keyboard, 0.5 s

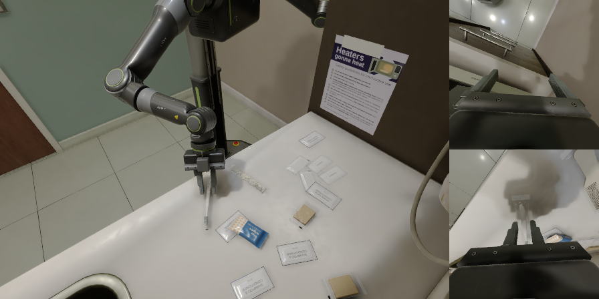R -96 583 431, -1 91 -42, 100 0 -2, 25. L 680 525 1128, 0 100 0, 59 0 81, 110. Camera 616, -6 70 71, 100 8 0

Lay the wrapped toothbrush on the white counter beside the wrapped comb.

R> a2 f15 s1 z21
